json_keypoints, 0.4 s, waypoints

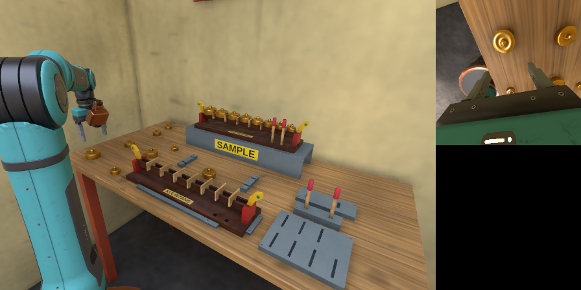R 179 574 117, 1 -1 -100, 91 41 0, 80. Base. Camera 147 -459 479, 48 78 -41, 85 -52 1
{"arm": {"points": [177.6, 575.0, 236.6, 133.0, 553.5, 116.4, 224.2, 593.9, 116.8]}, "base": [0.0, 0.0, 0.000]}

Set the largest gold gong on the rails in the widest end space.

{"arm": {"points": [157.9, 616.1, 180.5, 112.8, 595.3, 60.4, 203.9, 635.8, 60.6]}}
